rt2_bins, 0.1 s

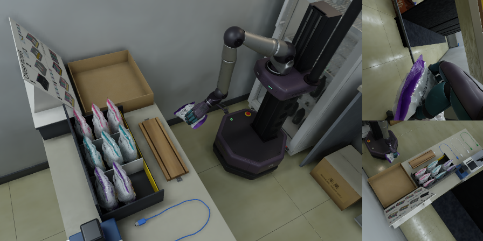R 539 -35 631, 30 -37 -88, 86 50 9, 68, tips 15 -1 124, 20 84 126, 4 81 125, -13 79 122, -27 78 109. Base. Camera 1128 844 1896, -32 -55 -77, -91 41 8

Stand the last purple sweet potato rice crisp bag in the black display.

0 129 128 135 128 128 128 114 128 128 128 128 128 128 128 128 128 128 128 128 128 128 128 128 128 128
